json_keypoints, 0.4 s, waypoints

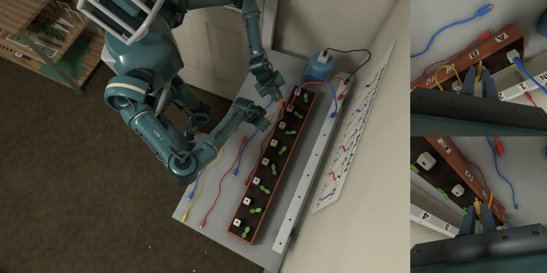R 499 -131 975, 34 16 -92, -76 62 -17, 14. L 543 23 940, 45 -9 -89, 78 53 34, 14. Base. Camera 506 -619 2026, -20 35 -92, 97 21 -13
{"right": {"points": [458.0, -150.9, 1085.8, 512.5, -141.8, 977.8, 486.2, -120.5, 971.9]}, "left": {"points": [489.5, 34.0, 1046.3, 556.8, 32.3, 945.5, 530.1, 14.0, 933.9]}, "base": [0.0, 0.0, 0.000]}

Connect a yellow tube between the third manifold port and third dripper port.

{"right": {"points": [448.8, -199.9, 1111.8, 516.2, -172.2, 1016.0, 503.2, -157.3, 1013.2]}, "left": {"points": [446.4, -59.6, 1056.7, 528.2, -65.7, 968.6, 518.1, -81.8, 962.5]}, "base": [-0.1, -0.2, 0.000]}
